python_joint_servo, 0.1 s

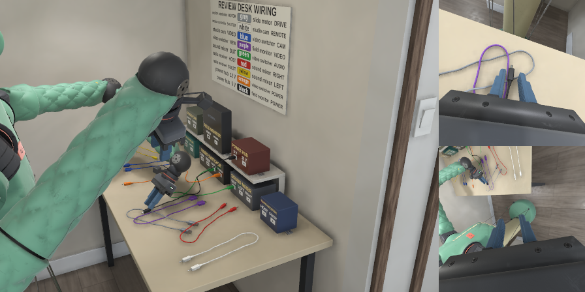R joints 120 100 -83 117 -49 105 -154, 436 -567 546, 8 52 -85, 16 -85 -50, 30. L joints 85 34 -113 103 -57 80 -115, 567 72 38, -70 -8 -71, -12 99 0, 26. Torso joints 711. Base. Camera 199 -1352 890, 40 83 -39, 90 -44 -1
right.servo_j([2.099, 1.745, -1.450, 2.044, -0.847, 1.840, -2.696])
right.gripper.move(0.030)
left.servo_j([1.476, 0.586, -1.975, 1.795, -0.989, 1.392, -2.003])
left.gripper.move(0.026)
torso.move(0.711)
base.move(0.000, 0.000, 0.000)

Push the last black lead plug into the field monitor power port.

right.servo_j([2.099, 1.744, -1.450, 2.043, -0.848, 1.840, -2.696])
left.servo_j([1.459, 0.584, -1.979, 1.799, -1.005, 1.376, -2.001])
base.move(0.000, 0.000, 0.001)
